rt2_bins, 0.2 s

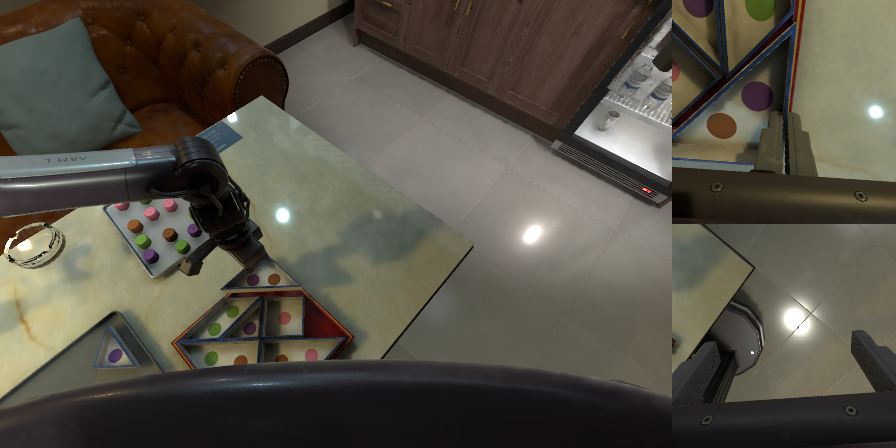R 457 -438 484, 1 0 -100, 0 -100 0, 110. L 406 171 73, 0 -1 -100, 69 72 0, 2. Base. Camera 124 -3 696, 52 -1 -86, -2 -100 0

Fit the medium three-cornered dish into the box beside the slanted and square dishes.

0 128 128 128 128 128 128 0 128 127 116 130 128 128 255 128 128 128
